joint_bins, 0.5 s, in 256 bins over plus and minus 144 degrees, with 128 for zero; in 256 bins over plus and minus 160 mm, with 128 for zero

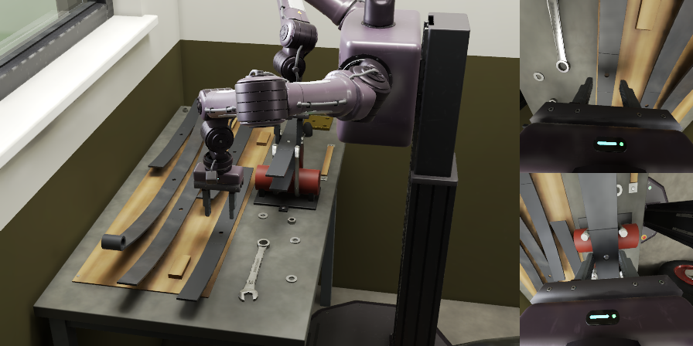R joints 121 12 -102 133 -65 19 122, 267 -5 171, 0 0 -100, -100 1 0, 45. L joints 116 55 -129 122 -67 3 62, 396 241 82, 0 -1 -100, 100 -1 0, 50. Torso joints 691. Base. Camera 17 1663 988, 17 -86 -48, -98 -19 -1

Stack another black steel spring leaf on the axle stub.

126 127 126 128 129 125 128 81 128 128 128 128 128 128 128 115 128 128 128 128
